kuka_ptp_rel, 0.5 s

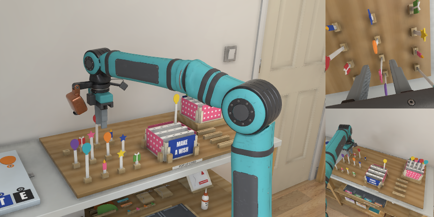R joints 4 1 91 0 87 -71, 668 -43 169, 0 -1 -100, -92 39 0, 35. Base. Camera -136 785 654, 51 -78 -35, -83 -56 4

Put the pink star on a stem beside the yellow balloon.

PTP_REL {A1 -1.24, A2 0.46, A3 1.72, A4 -0.01, A5 -2.20, A6 1.24}
